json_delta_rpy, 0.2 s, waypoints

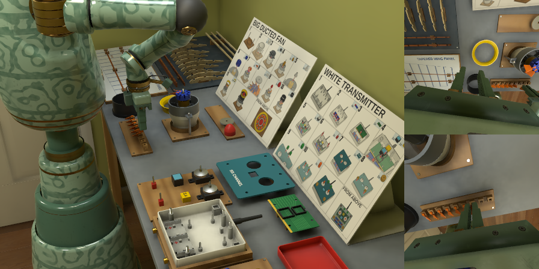R 236 -113 66, -1 -1 -100, 0 -100 1, 5. L 392 150 195, 0 -1 -100, -24 -97 1, 28. Base. Camera 1 -1579 859, 24 84 -49, 95 -29 -3

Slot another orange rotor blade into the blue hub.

{"right": {"position": {"x": 15.8, "y": 6.2, "z": 29.6}, "rotation": {"roll": -0.1, "pitch": 0.0, "yaw": -0.7}}, "left": {"position": {"x": 0.0, "y": -0.1, "z": 0.2}, "grip": 0.25}, "base": {"forward": 0.0, "left": 0.4, "turn_left": 0.0}}
